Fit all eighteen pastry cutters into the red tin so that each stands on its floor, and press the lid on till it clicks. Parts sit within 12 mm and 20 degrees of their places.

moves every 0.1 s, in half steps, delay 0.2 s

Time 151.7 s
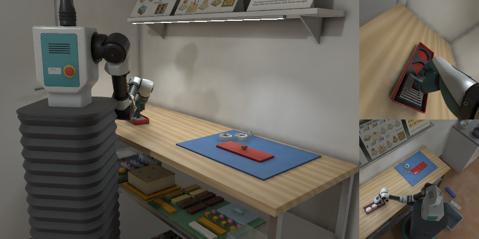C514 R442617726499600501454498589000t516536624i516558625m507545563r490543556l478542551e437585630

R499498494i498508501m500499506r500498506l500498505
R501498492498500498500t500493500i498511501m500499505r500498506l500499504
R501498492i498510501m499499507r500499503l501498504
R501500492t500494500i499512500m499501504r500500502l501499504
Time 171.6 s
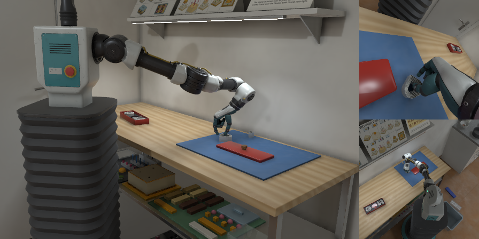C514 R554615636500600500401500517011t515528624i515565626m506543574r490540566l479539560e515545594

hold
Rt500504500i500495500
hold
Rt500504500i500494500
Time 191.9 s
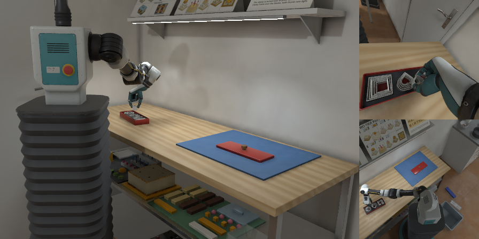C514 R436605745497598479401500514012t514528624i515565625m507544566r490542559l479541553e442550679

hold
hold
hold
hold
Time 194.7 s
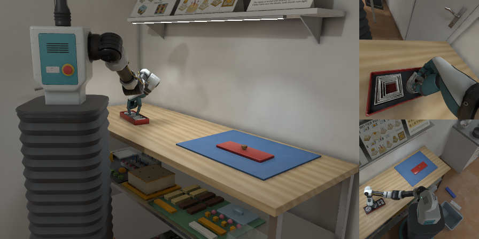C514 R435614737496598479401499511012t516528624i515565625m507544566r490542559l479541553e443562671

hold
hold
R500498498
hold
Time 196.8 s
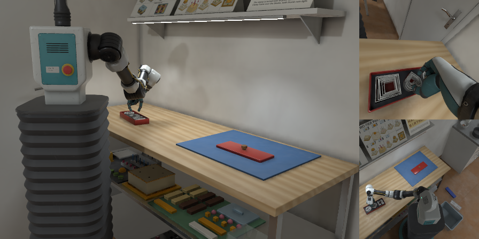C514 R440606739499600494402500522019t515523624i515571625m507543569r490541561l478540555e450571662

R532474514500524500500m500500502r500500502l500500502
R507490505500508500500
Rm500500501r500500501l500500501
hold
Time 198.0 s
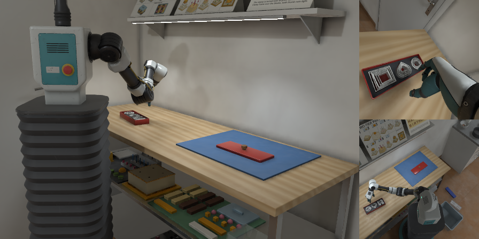C514 R450600742500600500410500544072t515498626i519598626m504572620r490540566l478539560e456570659

hold
Rm500503499
Rt500504501i500498501m500498500
R506498491500514500500t500516501i500488501m500488500
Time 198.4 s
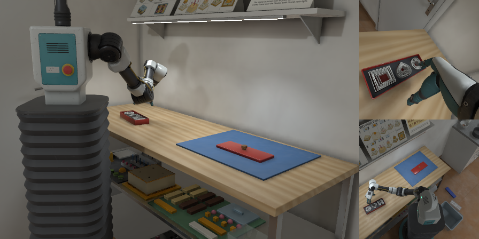C514 R450600742500600500410500544096t515488623i524606624m506605625r490540566l478539560e456570659

R518498479500534500500
R537500460500560500500t500512500i500488500m500488500
R556502447500582500500t500511500i500489500m500488500
R570504437500596500500t500514500i500488500m500488500
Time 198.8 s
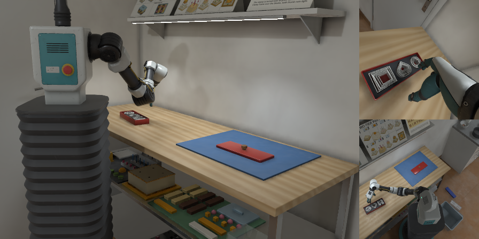C514 R452600740500600500419500558077t515503624i524594625m506595625r490540566l478539560e461575651

R576502436502598500500t500514500i500488500m500488500
R584504435500598500500t500511500i500489500m500488500
R590504436500598500500t501500500i500499500m500499500
R598504436500598500500t501503499i500498499m500498499r500500498l501500498
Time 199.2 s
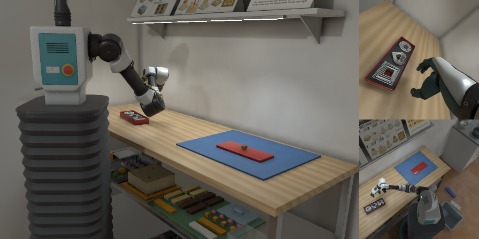C514 R470602725500600500481500598045t515519624i524579626m506579625r490540566l478539560e475579626

R607504433500598500500t500498500i500498500m500499500r500501500l501500500
R615504430498598500500t500503500i500495500m500495500r500500499l501500500
R622504427498598500500t500503500m500496500r500501498l500500498
R626504426498598498500t500499500i500499500m500499500r500500501l500500501
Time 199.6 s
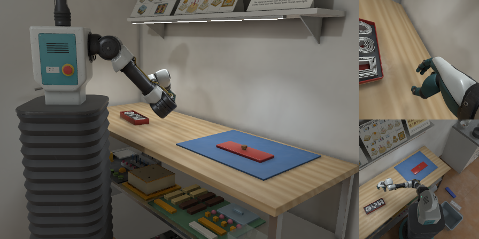C514 R489603713499600501541500591042t515519624i524576625m506577625r490540565l479539559e489570611

R630504425498596498500t500504500i500498500m500498500r500500501l500500501
R632504425498594500500t499500500i500499500m500499500
R632504425498590500500t500505499i500497499m500497499r500500499l500500499
R634502425498588500500t500499500i500499500m500499500r500500501l501500500
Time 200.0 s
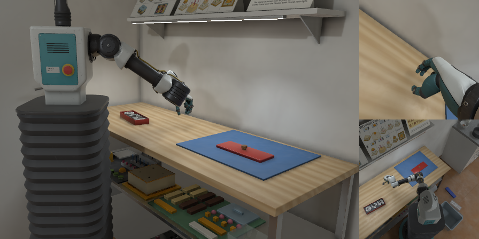C514 R515604698499600501590500544037t515521624i524573625m506574625r490540566l479539559e503551605

R632500425498584498500l500500501
R635500422498582498500r500500501l500500501
R631500421498580500500
R611500432498568500500
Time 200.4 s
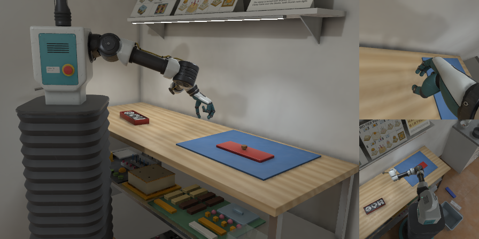C514 R543606684500600501599500485035t515522624i524572625m506572625r490540566l479539560e508539608

R580502447498550500500
R544502467498530500500
R513500484
hold
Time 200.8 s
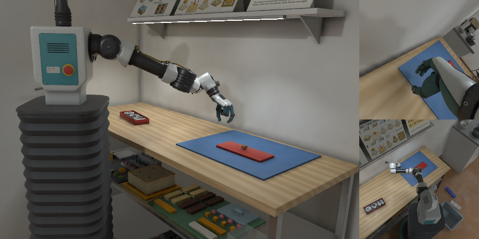C514 R565606672500600501583501444036t515521624i524572625m506572625r490540566l479539560e503548614

hold
hold
hold
hold
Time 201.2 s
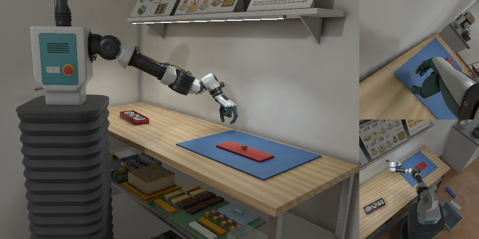C514 R566607671500600500582500442036t515521624i524572625m506572625r490540566l479539560e503549614

hold
R496496499
hold
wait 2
B498502494
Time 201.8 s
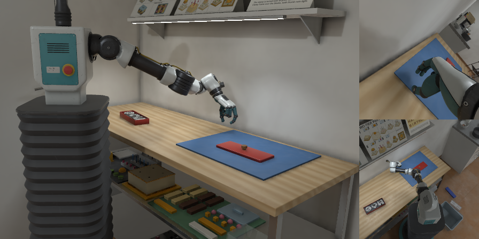C514 R566607671500600500582500442036t515521624i524572625m506572625r490540566l479539560e503549615

B492505480
B486509462
B481513448
B477516439
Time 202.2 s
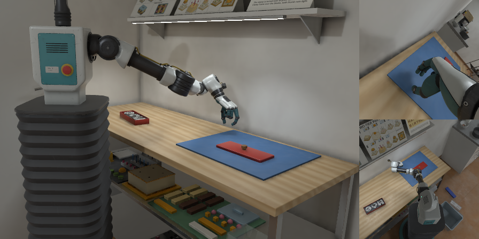C514 R568607658500600499578500437036t515521624i524572625m506572625r490540566l479539560e502549604

B475516436
B477516439
B481513448
B486509462
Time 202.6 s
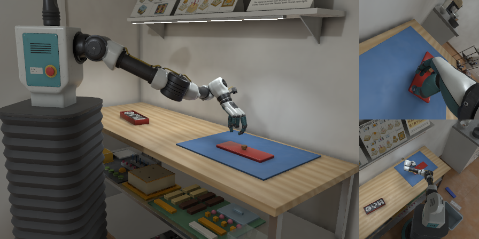C514 R567607606500600500564500423036t515521624i524572625m506572625r490540566l479539560e493549572

B492505479
hold
hold
hold
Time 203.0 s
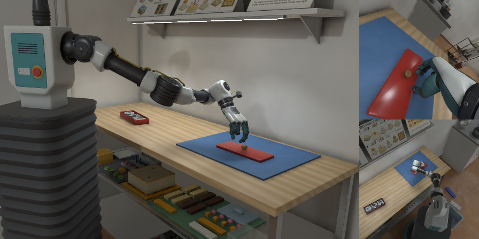C514 R565607593500600500559500420036t515521624i524572625m506572625r490540566l479539560e488550561

hold
hold
hold
hold
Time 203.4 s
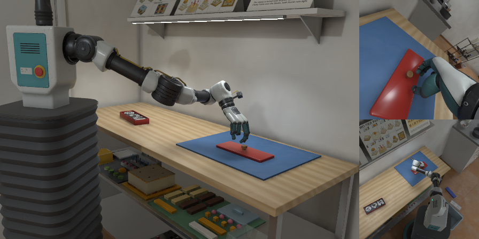C514 R566607594500600500560500420036t515521624i524572625m506572625r490540566l479539560e489549560

hold
R500498500
R512502500
R524510500
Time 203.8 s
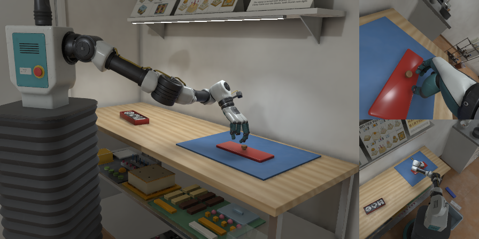C514 R567607594500600500560500420036t515521624i524572625m506572625r490540566l479539560e489550561

R530514501
R528514503
R516510503
R502506500
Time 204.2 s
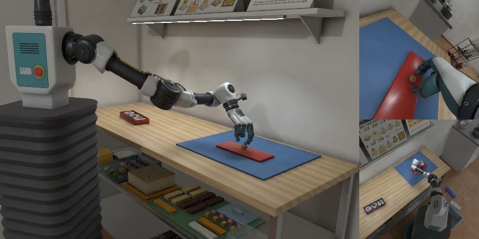C514 R573610594499600500559501420036t515521624i524572625m506572625r490540566l479539560e487556572

R496508497
R494516497
R496520499
R496516499
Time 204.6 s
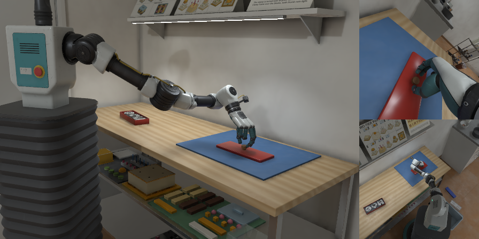C514 R573613594500600500560500420036t515521624i524572625m506572625r490540566l479539560e486557575

hold
hold
R496496499
Rt500505500i500495500m500495500
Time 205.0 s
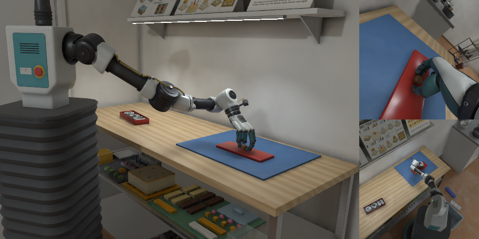C514 R573616594500600500560500420036t515521624i524572625m506572625r490540566l479539560e485558577

hold
Ri500495500m500495500
Rt500504500i500495500m500495500
Rt500504500i500495500m500495500
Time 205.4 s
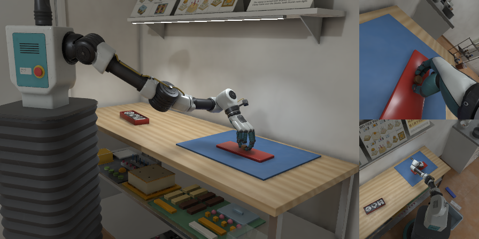C514 R573616594500600500560500420026t515526624i524567625m506567625r490540566l479539560e485558577

Ri500495500m500495500
Rt500504500i500495500m501500500
Rt500503499i499498499m500498499
Rt500511497i499496498m500495497r500500498l500500498
Rt501517494i498492497m499491496r500500497l501500497
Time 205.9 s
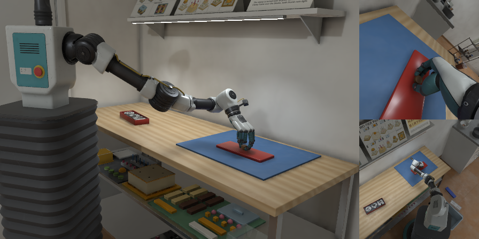C514 R573616594500600500560500420020t515528625i524563626m506565626r490540566l479539560e485558577

Rt501514496i499493498m500493497
Rm500493498r500500497l501501497
Rr500500497
Rl501500498
Rr500500497l500500498
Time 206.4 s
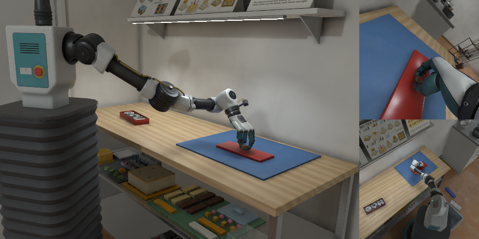C514 R573616594500600500560500420018t515530624i524562625m506564625r490540563l479540556e485558577

hold
Rr500500497l500500498
hold
R494492497r500501498l500501498
hold
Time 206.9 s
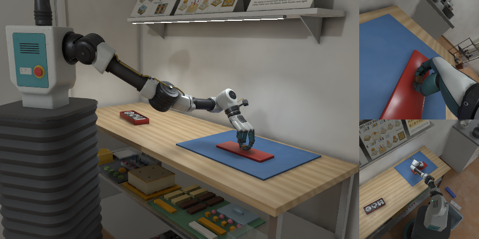C514 R573616594500600500560500420018t515530624i524562625m506564625r490540558l479540553e485558577

hold
Rr499501499l500501499
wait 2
R496484497r500501499
R496470497
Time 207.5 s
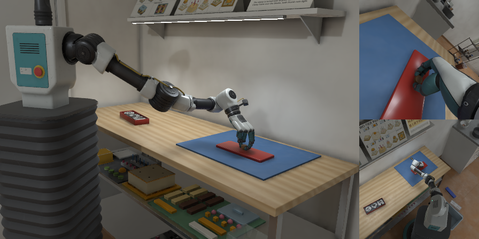C514 R573616594500600500560500420018t515530624i524562625m507564625r490542557l478542551e485558576

R496454499
R493444503500498500500
R478444521500486500500t501515496i499493498m499492497r500501499
R456450545500472500500t502517495i499492497m499491496
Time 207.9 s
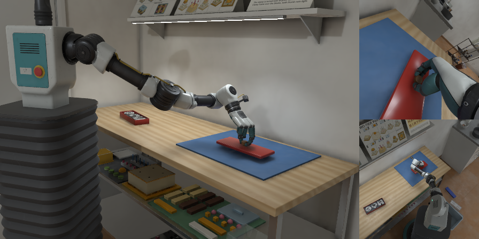C514 R573608594500600500560500420018t515530624i524562625m507564625r490542556l478542551e487555572

R431468573500456500500t502519494i498491497m499490496
R413486593500444502500t502518494
R401496605502436502500
R398498612502432502500
